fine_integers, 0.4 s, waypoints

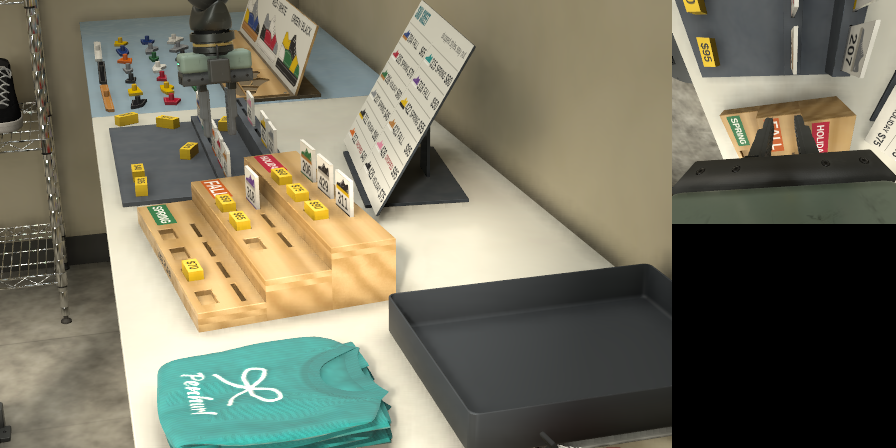R 602 -74 130, 1 -11 -99, 100 7 0, 27. Base. Camera 403 -1795 612, 20 91 -35, 97 -23 -2
60245,-7425,13033,20830,22336,-1167,2714,0,0,0

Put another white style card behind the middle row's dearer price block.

60793,7274,12190,21329,22338,-846,2714,0,-3,0
